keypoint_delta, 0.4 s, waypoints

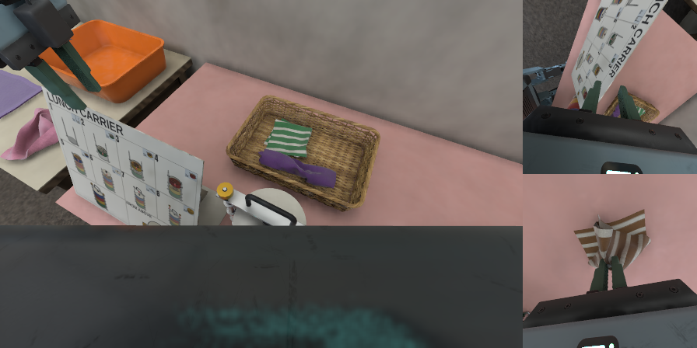R 607 431 46, -1 100 1, 86 1 -51, 9. L -275 211 266, 0 100 0, 16 0 99, 31. Base. Head 0 60. Camera 1353, 0 87 50, 100 0 0

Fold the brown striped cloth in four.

R476461528507500500499500504 L500501500 B500500500
